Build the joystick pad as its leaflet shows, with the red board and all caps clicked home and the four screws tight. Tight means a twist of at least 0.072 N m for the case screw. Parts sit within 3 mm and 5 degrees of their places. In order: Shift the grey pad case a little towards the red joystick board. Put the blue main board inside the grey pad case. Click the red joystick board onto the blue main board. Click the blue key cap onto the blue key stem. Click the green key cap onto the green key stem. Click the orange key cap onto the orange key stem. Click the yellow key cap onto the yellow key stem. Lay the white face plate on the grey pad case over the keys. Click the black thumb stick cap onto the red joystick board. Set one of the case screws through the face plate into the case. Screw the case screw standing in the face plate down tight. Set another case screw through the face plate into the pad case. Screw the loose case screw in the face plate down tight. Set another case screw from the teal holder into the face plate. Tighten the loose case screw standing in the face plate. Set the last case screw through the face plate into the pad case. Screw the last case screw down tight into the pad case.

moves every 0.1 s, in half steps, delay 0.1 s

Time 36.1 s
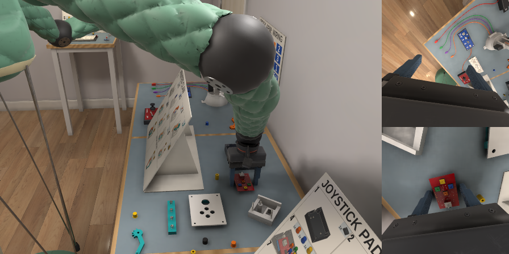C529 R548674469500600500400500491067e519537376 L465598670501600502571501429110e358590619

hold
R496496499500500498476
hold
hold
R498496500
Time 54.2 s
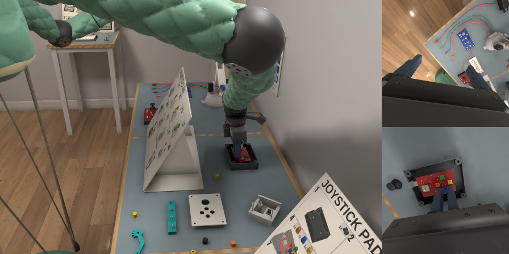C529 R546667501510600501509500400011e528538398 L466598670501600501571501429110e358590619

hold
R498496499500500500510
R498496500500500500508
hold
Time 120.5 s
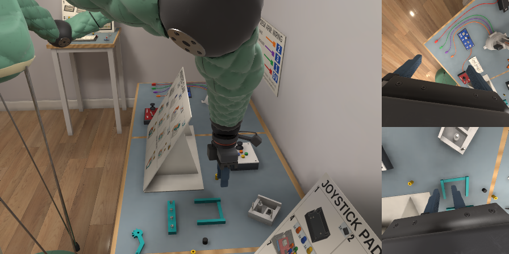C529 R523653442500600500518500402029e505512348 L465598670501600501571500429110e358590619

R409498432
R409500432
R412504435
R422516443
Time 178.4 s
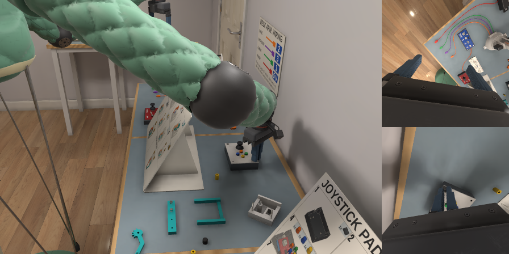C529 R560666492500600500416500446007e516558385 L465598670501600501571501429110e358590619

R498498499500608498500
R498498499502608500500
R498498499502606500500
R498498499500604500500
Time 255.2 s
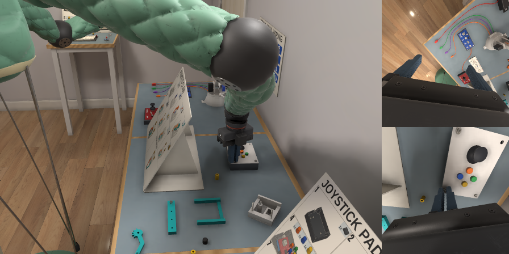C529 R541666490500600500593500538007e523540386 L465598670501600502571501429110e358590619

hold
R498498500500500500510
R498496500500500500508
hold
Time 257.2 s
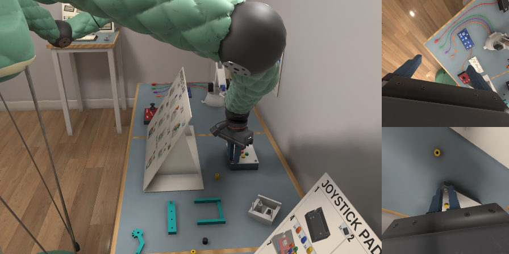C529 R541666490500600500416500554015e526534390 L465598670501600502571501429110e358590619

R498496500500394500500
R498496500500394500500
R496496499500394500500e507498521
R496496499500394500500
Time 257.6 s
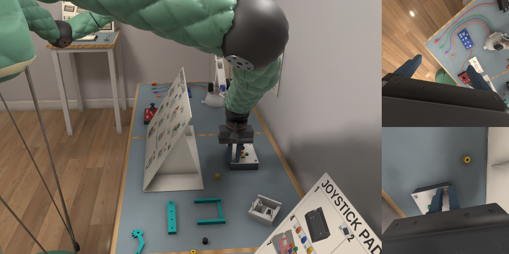C529 R541666490500600500406500466015e528532392 L465598670501600502571501429110e358590619

R498496500500394500500e510494524
R498496500500394500500
R498496500500392500500
R496496499500396500500e511492526
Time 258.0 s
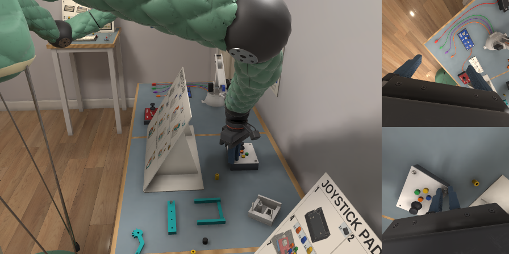C529 R541666490500600500452500412015e529530393 L465598670501600502571501429110e358590619

R496498499500396500500
R498496500500394500500
R498496499500394500500
R498496499500394500500e508496523
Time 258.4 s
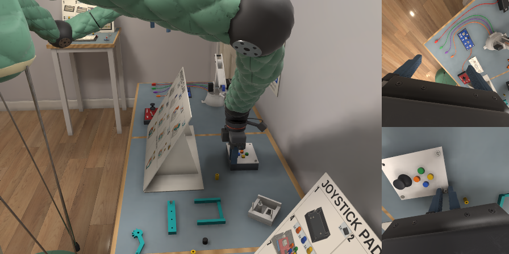C529 R541666490500600500530500405015e530527395 L465598670501600502571501429110e358590619

R498496499500392500500
R498496499500404500500
R496496501500442500500e508498525
hold
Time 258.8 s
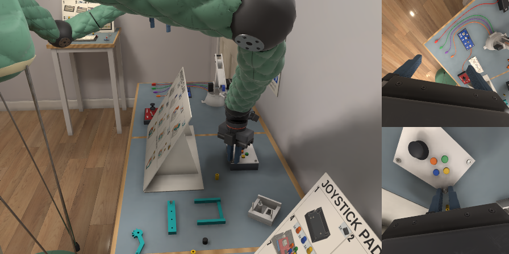C529 R541666490500600500586500449015e531525397 L465598670501600502571501429110e358590619

R498496500
hold
R498496499500500498485
hold
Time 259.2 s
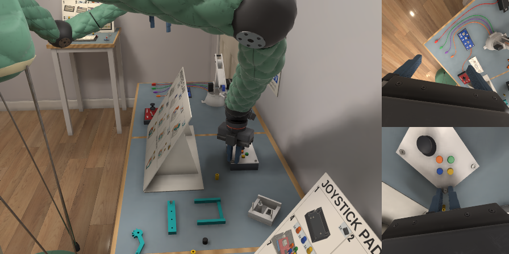C529 R541666490500600500588500452015e531525397 L465598670501600502571501429110e358590619

hold
hold
R498496500500502500500
R498496500500512500500
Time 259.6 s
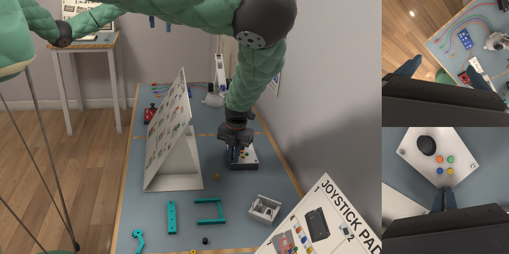C529 R541666490500600500587500451007e531525397 L465598670501600502571501429110e358590619

R498496500500530500500
R496498499500560500500
R496500499500586500500
R496502499500596500500e500516510
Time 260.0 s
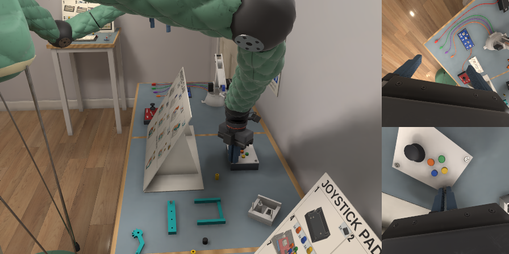C529 R541666490500600500559500419007e530527396 L465598670501600502571501429110e358590619

R496502499500598500500
R496504499500600500500
R498506499500600500500
R498508499500600500500e501516512
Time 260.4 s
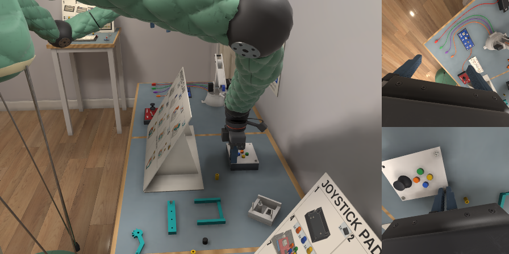C529 R541666490500600500487500401007e529529394 L465598670501600501571501429110e358590619

R498508499500598500500
R498508499500598500500
R498508499500598500500
R497508497500600500500e498522509
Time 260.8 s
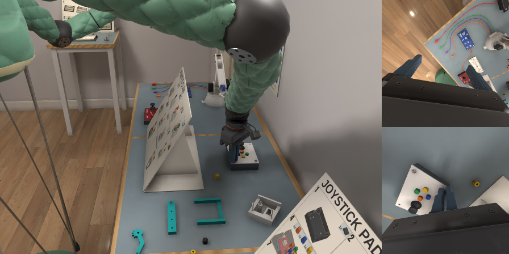C529 R541666490500600500423500436007e528531392 L465598670501600501571501429110e359590619

R497508497500600500500e501516514
R497508497498602500500
R495508497498600500500
R495508497500598498500
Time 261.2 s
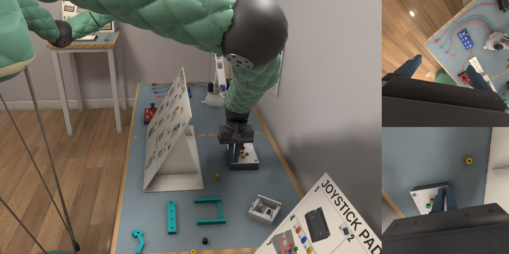C529 R541666490500600500401500517007e527533391 L465598670501600501571501429110e359590619

R495508497500600500500
R495508497500598500500e499520511
R495508497498600500500e501516514
R495508497500600500500e501516514
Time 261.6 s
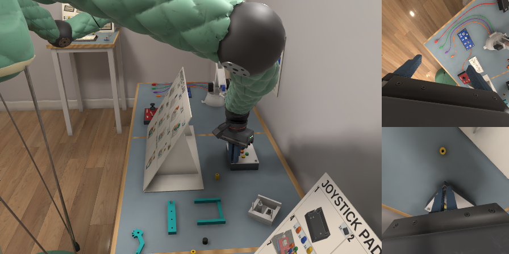C529 R541666490500600500432500574007e526535390 L465598670501600502571501429110e358590619

R493508498500600500500
R493508498500600500500
R495508497500590500500
R495508497500552500500
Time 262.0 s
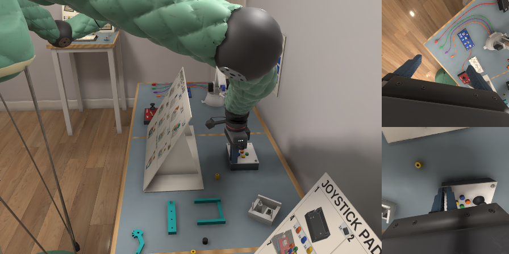C529 R541667490501600500499500600007e525537388 L465598670501600502571501429110e358590619

R495508497500518502500
hold
R496508499498500500500
hold
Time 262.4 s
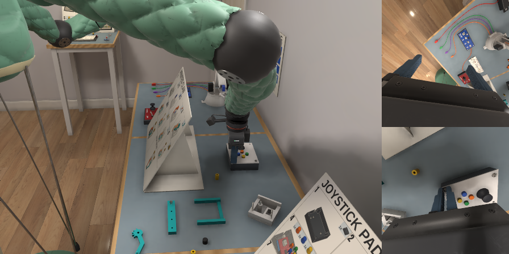C529 R541667490500600500507500600007e525538388 L465598670501600502571501429110e358590619

hold
R495508497500520500500
R495508497500538500500
R495508497500528500500
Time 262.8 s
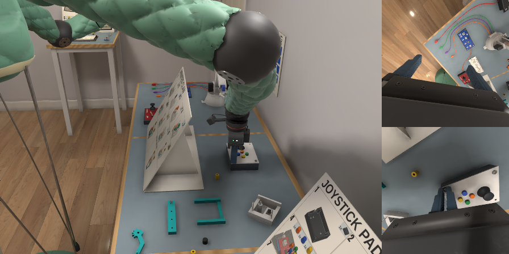C529 R541667490500600500521500598007e525538388 L465598670501600502571501429110e359590619

hold
R496508499500502500500
hold
hold
R496508499500520500500e504508517
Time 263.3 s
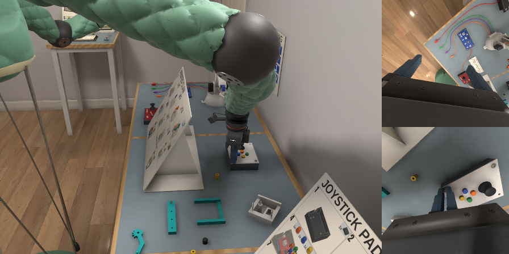C529 R541667490500600500526500597007e524538388 L465598670501600502571501429110e359590619

R496508499500538500500
R496508499500528500500
hold
hold
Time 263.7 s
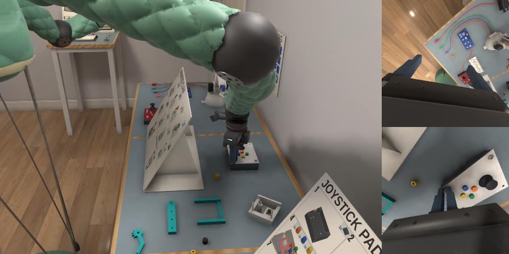C529 R541667490500600500543500590007e524538388 L465598670501600502571501429110e358590619

R495508497500522500500
R495508497500538500500
R495508497500528500500
hold
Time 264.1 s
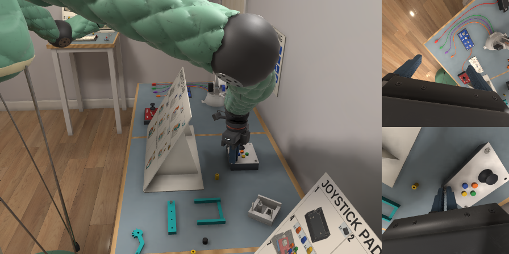C529 R541667490500600500558500581007e524539387 L465598670501600501571501429110e358590619

hold
R496508499500520500500
R496508499500538500500
R496508499500528500500
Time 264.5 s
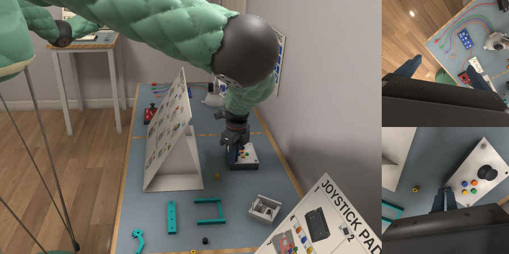C529 R541667490500600500568500574007e524540387 L465598670501600502571501429110e358590619

R495508497500510500500
hold
hold
R495508497498520500500e504508517
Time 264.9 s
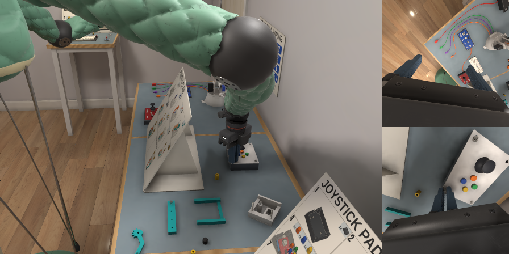C529 R541667490500600500574500567007e524540387 L465598670501600501571501429110e358590619

R495508497498538500500
R495508497500528500500
hold
hold
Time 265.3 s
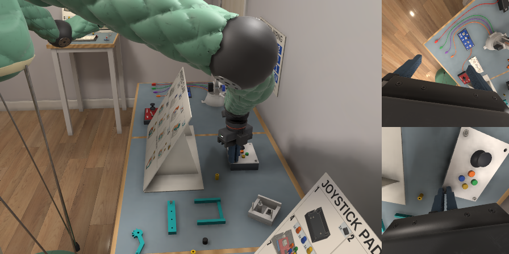C529 R541667490500600500585500553007e524540387 L465598670501600502571501429110e358590619

R495502497500500500510
R495498497500500500508
R495496497
hold
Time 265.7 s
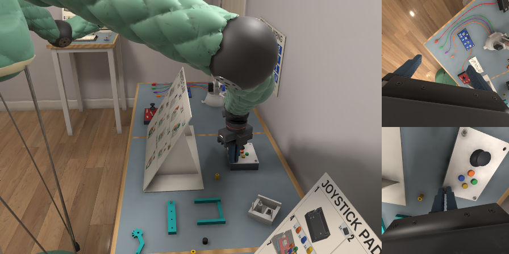C529 R541667490500600500585500552015e523540386 L466598670501600502571501429110e358590619

hold
hold
R498496500
hold
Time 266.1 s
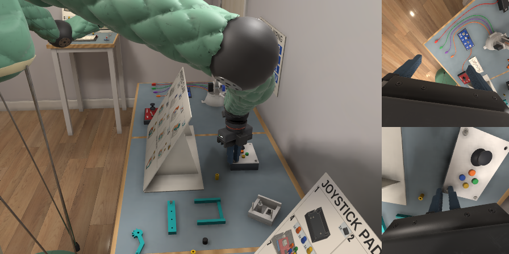C529 R541666490500600500585500552015e523539386 L465598670501600502571501429110e358590619

hold
hold
R498480499500500500507
R495462497500498500500
R491446488500484500500
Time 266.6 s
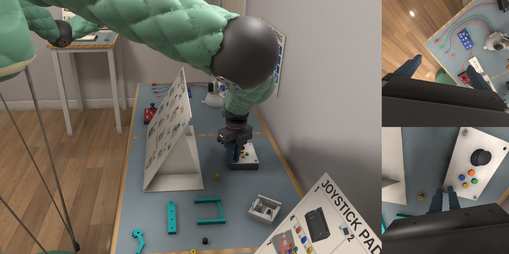C529 R541663490500600500585500553022e523538385 L466598670501600502571501429110e358590619

R486440475498468500500
R480456460498454500500
R474476453500442500500
R473490449500438500500
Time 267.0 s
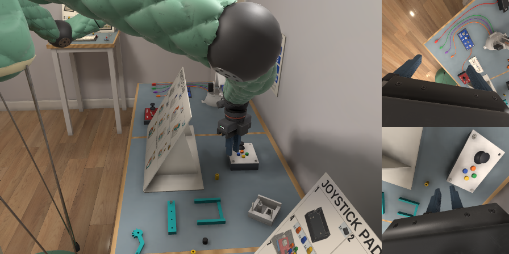C529 R538654483500600500567500574022e521531376 L465598670501600502571501429110e358590619

R474494447500436500500e492480475
R475496449500438500500e492480477
R470496446500438500500
R467496440500438500500
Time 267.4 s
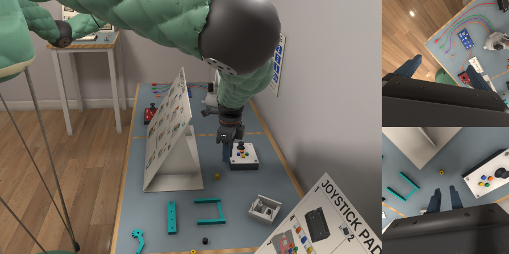C529 R532653472500600500525500597022e517525367 L465598670501600501571501429110e358590619

R466498438500436500500
R464498439500438500500
R464498437500438500500
R464498437500438500500
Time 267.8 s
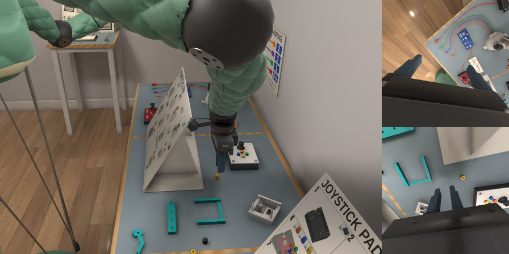C529 R525653458500600500477500597022e512519358 L465598670501600502571501429110e358590619

R461498435498438500500
R458498432498436500500
R458496432500436500500
R458496432500438500500
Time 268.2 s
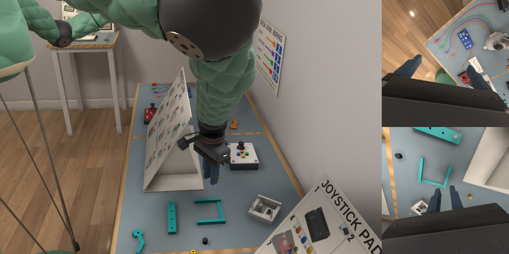C529 R517653444500600500434501575022e505513349 L465598670501600501571501429110e358590619

R458496432500438500500
R460498438500438500500
R459498444500438500500
R460498454500436502500
